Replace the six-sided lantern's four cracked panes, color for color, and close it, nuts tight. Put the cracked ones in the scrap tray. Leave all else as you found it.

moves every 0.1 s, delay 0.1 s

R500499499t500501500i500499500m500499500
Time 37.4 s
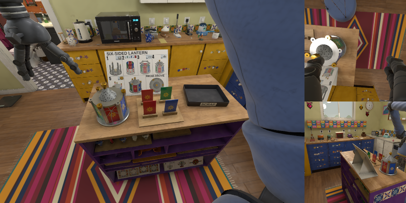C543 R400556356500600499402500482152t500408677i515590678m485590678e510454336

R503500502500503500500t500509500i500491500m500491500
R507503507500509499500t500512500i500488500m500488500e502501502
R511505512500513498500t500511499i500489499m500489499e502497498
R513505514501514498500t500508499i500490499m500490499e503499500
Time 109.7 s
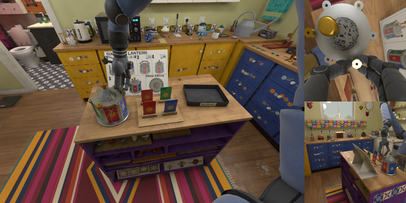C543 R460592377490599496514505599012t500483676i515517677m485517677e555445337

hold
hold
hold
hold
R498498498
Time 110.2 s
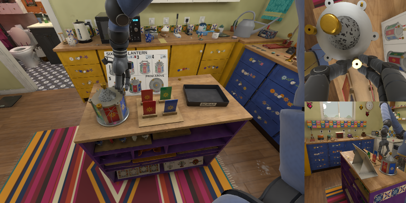C543 R460593377490599496513506599012t500483676i515517677m485517677e555445337

hold
hold
R499493499
R500487499501501500500e510503502
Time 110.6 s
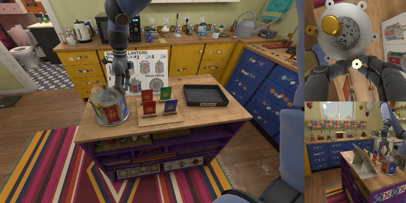C543 R459592377490599496513506599012t500483676i515517677m485517677e555445337

R505483502501507500500e520506506
R513483506500515500500e523505504
R526490514499529499500e528506504
R537499520499543499500e533510507
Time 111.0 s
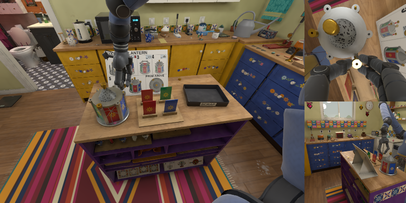C543 R464585380489599498530505595012t500483676i515517677m485517677e566446338

R543505523500550499500
R545507524500552498500
R545508524499553498500e529515508
R544508524499553498500e526515508
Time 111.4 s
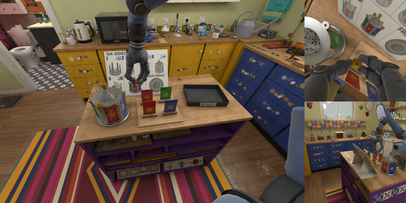C543 R483588391492600504588505546012t500483676i515517677m485517677e581452341

R545508524499553498500e525516508
R545508524499552499500e524517508
R544508524499551499500e523518509
R543509525499551499500e530531516
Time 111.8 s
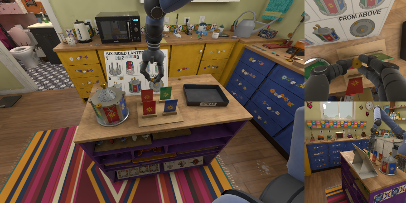C543 R504592402497600506594505467012t500483676i515517677m485517677e594460344

R544511525499552499500e532537517
R546514525499552499500e527532513
R545514525500552499500e522526509
R544514525500552500500e521526508
